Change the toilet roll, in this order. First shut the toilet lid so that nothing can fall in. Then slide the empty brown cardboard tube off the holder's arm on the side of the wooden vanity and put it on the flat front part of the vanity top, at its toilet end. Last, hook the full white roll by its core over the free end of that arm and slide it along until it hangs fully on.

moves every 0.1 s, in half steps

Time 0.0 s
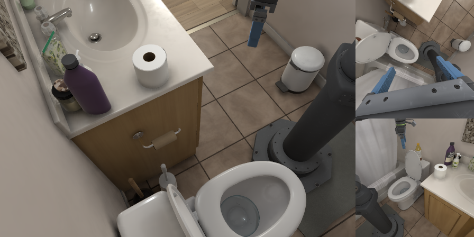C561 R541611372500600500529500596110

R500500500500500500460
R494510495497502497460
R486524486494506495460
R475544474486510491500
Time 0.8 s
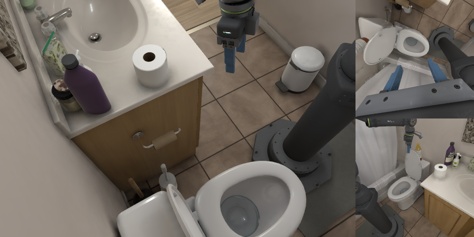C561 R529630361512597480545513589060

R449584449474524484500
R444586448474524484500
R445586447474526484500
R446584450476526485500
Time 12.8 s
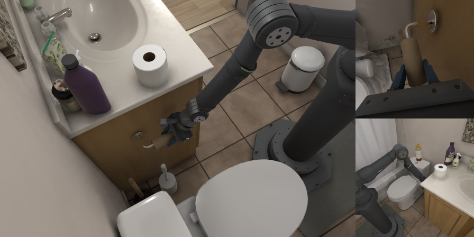C561 R477756368445583490454480587044

R528474516502500501500
R548486527
R564496535503500503500
R573498540
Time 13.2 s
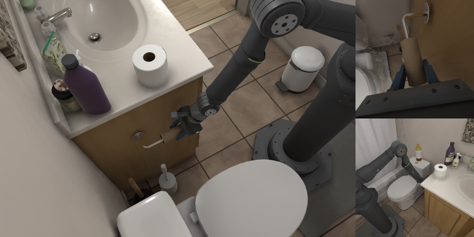C561 R488753374444583491454478586044

R579500542504500501500
R581498544504500501500
R579492540503500500500
R577480533503502497500
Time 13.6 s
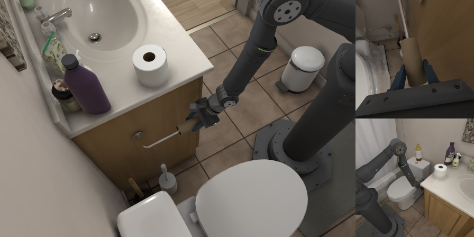C561 R505752383444583493454476586044

R571454520499506492500
R563428508496508489500
R550410503495508491500
R537400502494510495500
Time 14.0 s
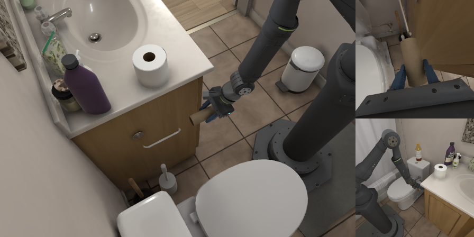C561 R518736385449586494458481589044

R520396501493510499500
R509392502492510501500
R503390503493510502500
R503392503493510505500
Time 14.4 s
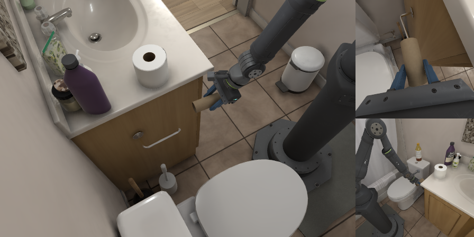C561 R520716386447585493464485592044

R502392501494510508500
R502390504494510508500
R499390504492510509500
R497396510492512509500
